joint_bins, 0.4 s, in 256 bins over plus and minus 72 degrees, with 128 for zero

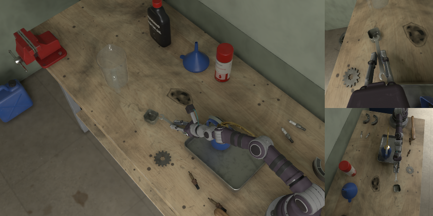R joints -38 80 27 50 6 -3 151, 323 394 65, 47 67 -57, 82 -57 1, 10. Camera -372 310 1278, 53 10 -84, 8 -99 -6

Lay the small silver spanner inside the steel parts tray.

132 118 130 154 130 114 130 0
